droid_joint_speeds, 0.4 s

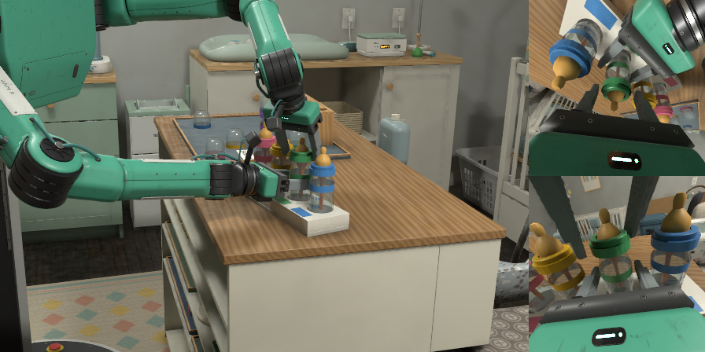R joints 55 21 -87 85 -42 -19 -76, 686 98 915, 67 73 -14, 74 -67 0, 64. L joints 96 9 -113 73 -95 92 -38, 681 94 980, 8 44 -89, -98 19 0, 66. Torso joints 691. Base. Camera 1116 -1316 1385, -33 90 -30, 94 35 1

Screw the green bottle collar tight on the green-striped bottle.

[0.00, 0.00, 0.00, 0.00, 0.00, 0.00, 0.00, 0.42, -0.08, 0.30, 0.25, 0.12, 0.18, -0.31, -0.17, 0.40, 0.000, 0.000, 0.000, 0.000]
